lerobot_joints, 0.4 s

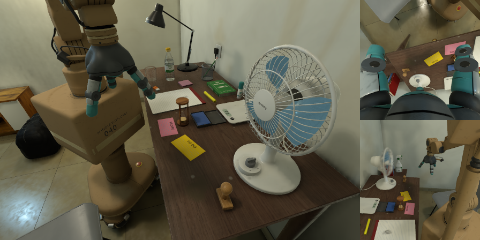R joints 22 8 120 0 90 -112, 438 -162 298, 0 0 -100, 0 100 0, 133, tips 0 -80 120, 70 40 120, -70 40 120. Torso joints 89. Camera 771 -416 495, -42 69 -59, 86 50 -3
{"j1.pos": 21.7, "j2.pos": 7.8, "j3.pos": 120.5, "j4.pos": 0.0, "j5.pos": 90.0, "j6.pos": -111.7, "grip.pos": 100, "thumb_x.pos": 0.0, "thumb_y.pos": -80.3, "thumb_z.pos": 119.6, "index_x.pos": 69.5, "index_y.pos": 40.1, "index_z.pos": 119.6, "middle_x.pos": -69.5, "middle_y.pos": 40.1, "middle_z.pos": 119.6, "t1.pos": 89.5}

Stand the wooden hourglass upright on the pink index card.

{"j1.pos": 20.3, "j2.pos": 7.6, "j3.pos": 121.4, "j4.pos": 0.0, "j5.pos": 90.0, "j6.pos": -108.8, "grip.pos": 96, "thumb_x.pos": 0.0, "thumb_y.pos": -73.3, "thumb_z.pos": 119.6, "index_x.pos": 63.5, "index_y.pos": 36.1, "index_z.pos": 119.6, "middle_x.pos": -63.5, "middle_y.pos": 36.1, "middle_z.pos": 119.6, "t1.pos": 89.5}
